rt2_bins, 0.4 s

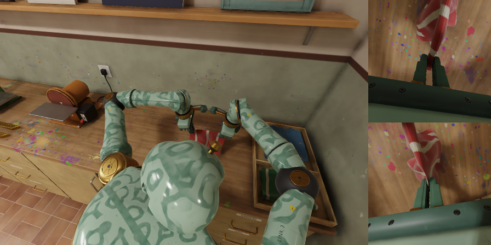R 549 150 148, 10 30 -95, 86 46 23, 4. L 473 271 149, 30 -6 -95, -81 -55 -22, 12. Base. Camera 52 -129 738, 50 53 -68, 72 -69 -1

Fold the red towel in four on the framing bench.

0 114 100 114 122 132 129 240 114 99 115 128 136 126 240 128 128 128
